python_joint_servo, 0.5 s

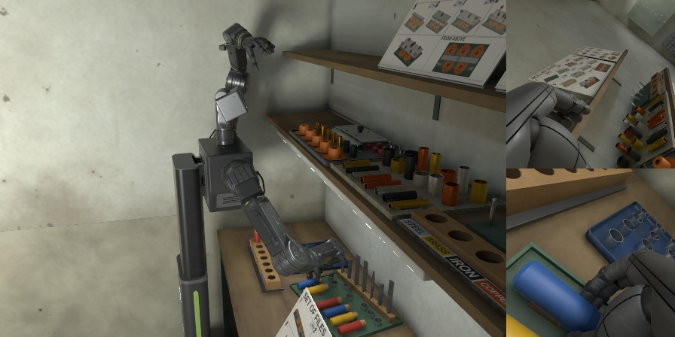R joints 22 45 -52 95 79 -66 -69, 359 -174 828, -9 -8 -99, -15 99 -7, 26, tips 13 19 105, 20 58 106, 6 57 106, -9 34 55, -18 32 50. L joints 157 21 -63 81 124 -65 25, 180 -83 1701, 30 -53 -80, -18 79 -59, 81, tips 13 10 103, 18 -89 104, 3 -90 105, -11 -90 102, -24 -88 86. Torso joints 851. Base. Camera -227 -1563 1816, 23 92 -32, 97 -25 -2
right.servo_j([0.375, 0.789, -0.913, 1.649, 1.387, -1.151, -1.205])
right.gripper.move(0.026)
right.move_thumb(0.013, 0.019, 0.105)
right.move_index(0.020, 0.058, 0.106)
right.move_middle(0.006, 0.057, 0.106)
right.move_ring(-0.009, 0.034, 0.055)
right.move_little(-0.018, 0.032, 0.050)
left.servo_j([2.733, 0.370, -1.092, 1.410, 2.169, -1.129, 0.432])
left.gripper.move(0.081)
left.move_thumb(0.013, 0.010, 0.103)
left.move_index(0.018, -0.089, 0.104)
left.move_middle(0.003, -0.090, 0.105)
left.move_ring(-0.011, -0.090, 0.102)
left.move_little(-0.024, -0.088, 0.086)
torso.move(0.851)
base.move(0.000, 0.000, 0.000)

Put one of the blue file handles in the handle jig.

right.servo_j([0.289, 0.938, -0.846, 1.923, 1.336, -1.001, -1.202])
right.gripper.move(0.009)
right.move_thumb(0.014, 0.037, 0.100)
right.move_index(0.019, 0.046, 0.103)
right.move_middle(0.005, 0.048, 0.102)
right.move_ring(-0.009, 0.034, 0.051)
right.move_little(-0.017, 0.033, 0.046)
